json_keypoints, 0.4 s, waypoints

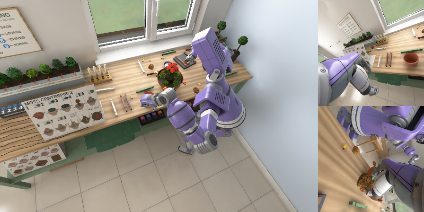R 323 -311 957, 48 34 -81, -50 87 7, 14, tips 15 27 124, 16 67 125, 6 45 63, -10 43 55. L 421 370 1133, 0 1 -100, -99 15 0, 33, tips 15 -14 124, 15 -80 125, 7 -44 74, -10 -40 66. Base. Camera 255 849 1947, 11 -53 -84, -93 -35 9
{"right": {"points": [265.3, -351.6, 1053.9, 332.0, -325.4, 956.1, 314.9, -295.8, 958.4], "thumb": [14.9, 26.6, 123.8], "index": [15.7, 67.1, 124.7], "middle": [6.4, 44.7, 63.3], "ring": [-10.0, 43.0, 55.4]}, "left": {"points": [421.1, 369.5, 1253.0, 394.9, 374.3, 1133.1, 447.2, 366.3, 1133.0], "thumb": [14.8, -13.8, 124.2], "index": [14.7, -79.8, 125.4], "middle": [6.6, -43.7, 74.4], "ring": [-9.9, -40.4, 65.9]}, "base": [0.0, 0.0, 0.000]}

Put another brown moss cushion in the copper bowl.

{"right": {"points": [296.6, -335.3, 1059.4, 351.8, -282.1, 966.5, 337.1, -268.4, 967.7], "thumb": [16.9, 33.6, 122.8], "index": [16.5, 60.4, 123.2], "middle": [6.4, 44.9, 64.0], "ring": [-10.0, 43.0, 55.3]}, "left": {"points": [421.3, 369.7, 1252.9, 395.0, 374.4, 1132.9, 447.4, 366.4, 1132.8], "index": [14.7, -79.9, 125.4], "middle": [6.6, -43.7, 73.7], "ring": [-9.9, -40.2, 65.4]}}
